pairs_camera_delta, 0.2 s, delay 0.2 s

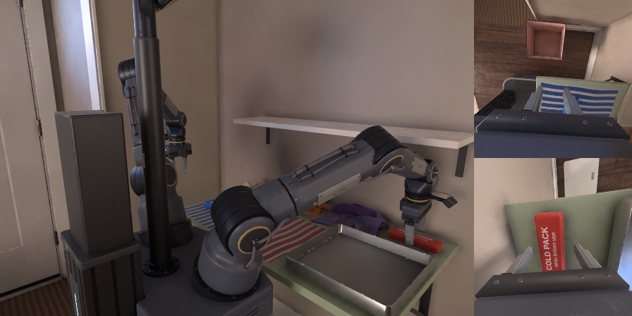R 572 241 961, 16 93 34, -74 34 -58, 84. L -249 61 1285, 1 98 22, 76 -15 64, 41. Base. Camera 489, -1 -98 -22

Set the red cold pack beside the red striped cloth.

R: position x=+3 y=+15 z=+6 rotation rx=-2.5 ry=-0.6 rz=+2.8 | L: position x=+0 y=+0 z=+0 | base forward=+0 left=+0 turn_left=+0.0
